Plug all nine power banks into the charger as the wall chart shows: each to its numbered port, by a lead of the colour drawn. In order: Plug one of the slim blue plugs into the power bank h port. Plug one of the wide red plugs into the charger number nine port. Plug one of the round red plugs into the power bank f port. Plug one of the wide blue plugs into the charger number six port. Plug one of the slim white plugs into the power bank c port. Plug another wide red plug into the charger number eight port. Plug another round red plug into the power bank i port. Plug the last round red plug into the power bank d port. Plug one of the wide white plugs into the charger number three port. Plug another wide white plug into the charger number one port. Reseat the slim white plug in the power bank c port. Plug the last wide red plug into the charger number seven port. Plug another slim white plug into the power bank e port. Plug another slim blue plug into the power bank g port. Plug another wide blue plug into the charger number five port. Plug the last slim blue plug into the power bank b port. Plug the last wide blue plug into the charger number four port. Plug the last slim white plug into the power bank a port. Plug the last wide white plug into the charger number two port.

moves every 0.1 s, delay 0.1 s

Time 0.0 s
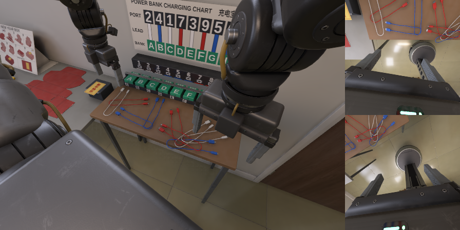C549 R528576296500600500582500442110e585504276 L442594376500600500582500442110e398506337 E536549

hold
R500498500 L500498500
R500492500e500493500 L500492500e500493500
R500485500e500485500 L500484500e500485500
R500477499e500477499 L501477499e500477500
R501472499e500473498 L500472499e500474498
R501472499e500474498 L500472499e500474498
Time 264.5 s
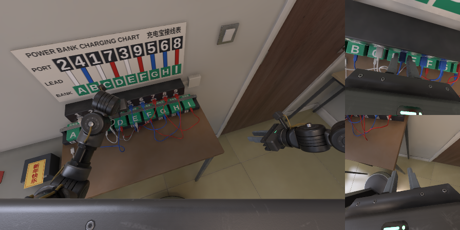C556 R588659330460581543573500569027e657569265 L435659364485587548595500531027e418642271 E500556

L500499499
L501495495
L503490488500501500500
L502485480501501500500
L497484473502501500496
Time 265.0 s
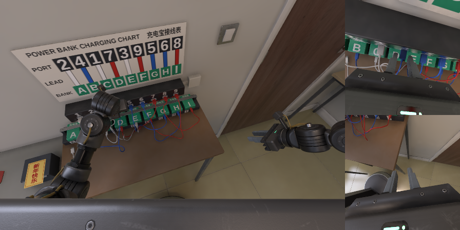C556 R588659330460581543573500569027e657569265 L436656361485587548595500530027e418643268 E500556

L486488466502499499500
L475494461503496499500
L465499458503494499500
L460502457504493500500
L458505459504493500500e485500444
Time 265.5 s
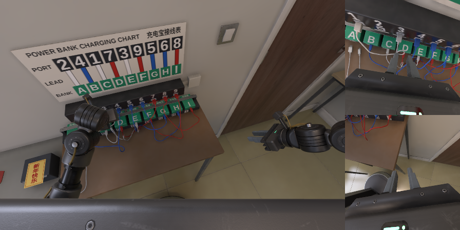C556 R588658330460581543573500569027e657569265 L426652343484584551594497535023e412645249 E500556

L457508462503492501500
L455515470501491502500
L453522477499491503500
L450530485498491504500
L450534490497491505500
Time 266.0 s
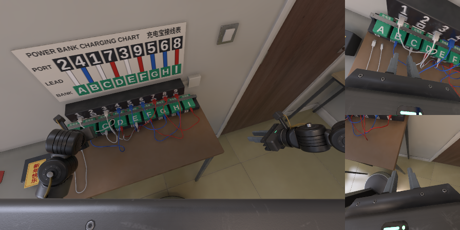C556 R588658330460581543573500569027e657569266 L404659328475583550588498547023e407643228 E500556

L454537495497492504500
L462537498497494502500
L473539504498497499500
L481539508499500498500e542514511
L490535509500502496500e537511513
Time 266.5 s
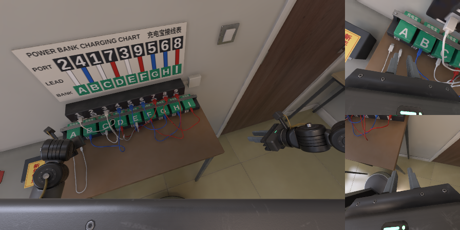C556 R588658330460581543573500569027e658569266 L387676326467583544583503556023e409643226 E500556

L493528508500502497500e521506512
L496516505500502498500e510503508
hold
hold
hold
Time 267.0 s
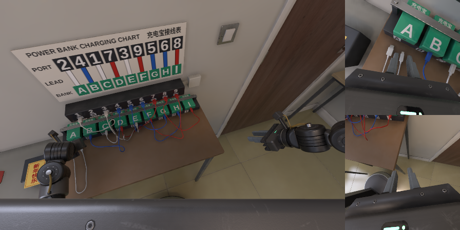C556 R588658330460581543573500569027e657569265 L383687329472585545585500553023e419646230 E500556

hold
hold
L499505501
L499511502
L499516502500501500500
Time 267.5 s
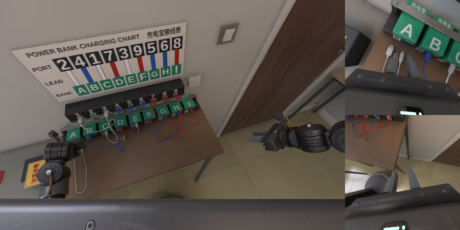C556 R588659330460581543573500569027e657569265 L383687329472585545585500553023e419646230 E500556

L500516502
L500514501
L500510501
L500506500
hold
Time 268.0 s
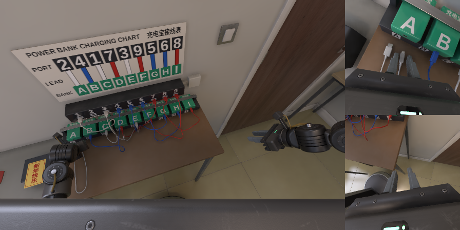C556 R588658330460581543573500569027e657569265 L383695330472585545585500552023e417646230 E500556

hold
L500500500500500500477
hold
hold
hold
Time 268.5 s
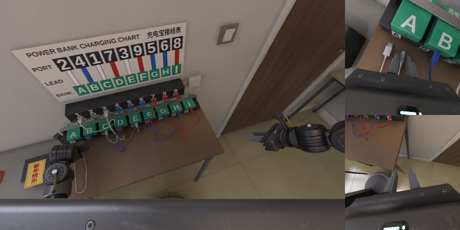C556 R588658330460581543573500569027e657569265 L383695330472585545585500552012e417646230 E500556

hold
hold
L499495500500502500500
L498490499500505500500
L496485500500507500500
L493484501500509499500
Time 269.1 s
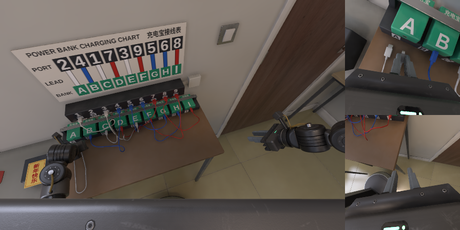C556 R588658330460581543573500569027e657569265 L382692330475585546588500548011e419646231 E500556

L491485503500510499500
L490487505499511499500
L491491506498510500500
L493494505498508500500
L496497503
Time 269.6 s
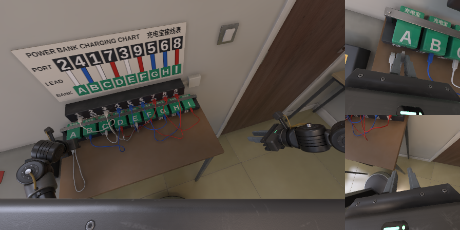C556 R588659330460581543573500569027e657569265 L378686332482586549594500534011e421647239 E500556

L498498501500502499500
hold
hold
hold
L499500503501500501500
L498500505
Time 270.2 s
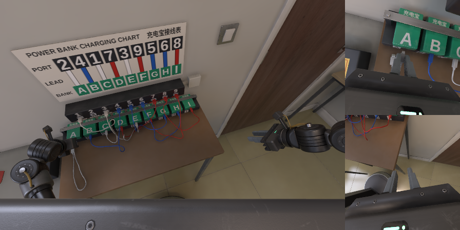C556 R588658330460581543573500569027e657569265 L377686332484586549595500531011e421647243 E500556

L498500506
L499500506501500500500
L499500506
L498500506
L498500507
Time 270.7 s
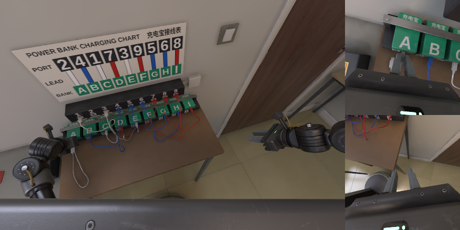C556 R588658330460581543573500569027e657569266 L377686335484585550595500531011e419647244 E500556

L497500509
L497500509
L496500510
hold
L497500507
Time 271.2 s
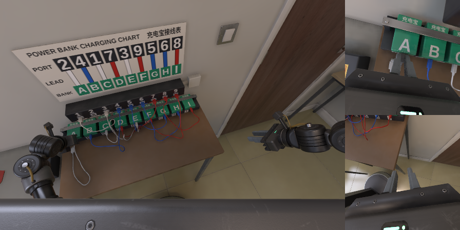C556 R588658330460581543573500569027e657569266 L376686337484586549595500531011e418647246 E500556

L499500502
L500500498
hold
L501500498
hold
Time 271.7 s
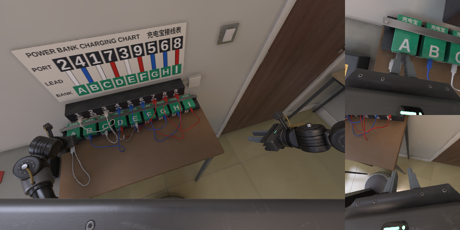C556 R588658330460581543573500569027e657569265 L376686335484585550595500531011e419647243 E500556

hold
hold
L501500498500500500515
L501500498500500500514
hold
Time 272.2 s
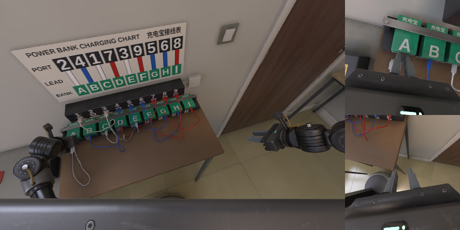C556 R588658330460581543573500569027e657569265 L376686335483585550595500531016e419647243 E500556

hold
L500498498
L501493494
L499489487
L495489480502499501500
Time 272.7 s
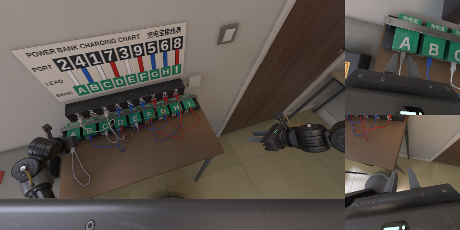C556 R588658330460581543573500569027e657569265 L377684334483585550595500531025e420647243 E500556

L491495477503499501500
L489505478503499501500
L490513483503499501500
L494518489
L498515495
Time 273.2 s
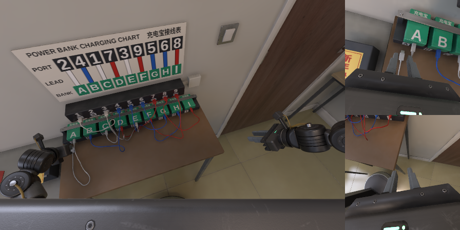C556 R588658330460581543573500569027e657569266 L373685324481582554594500533025e422647236 E500556

L500508498
hold
hold
hold
L500504503500500500497
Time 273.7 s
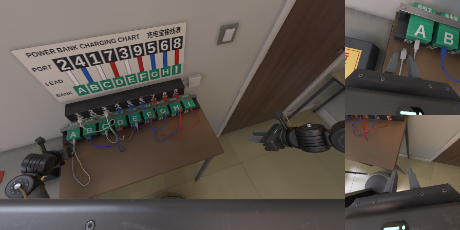C556 R588658330460581543573500569027e657569266 L372688323481582554594500533025e423647233 E500556

L501508505501500500500
L501512507
L500514507
L499513507501499501500
L499510505
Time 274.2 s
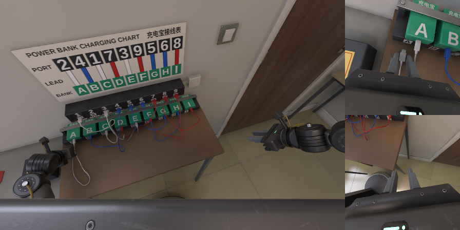C556 R588658330460581543573500569027e657569265 L372694327481581555594500533022e423647233 E500556

L500505503
hold
hold
L500500500500500500478
hold
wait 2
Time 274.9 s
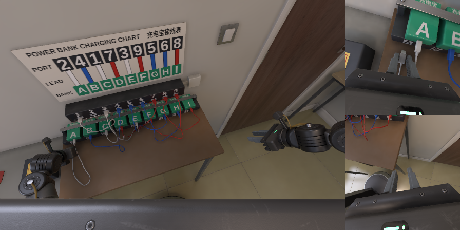C556 R588658330460581543573500569027e657569266 L372695327480581555594500533022e423647233 E500556

hold
hold
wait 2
L500493497501501500500
L501484494
L503475490501502500500
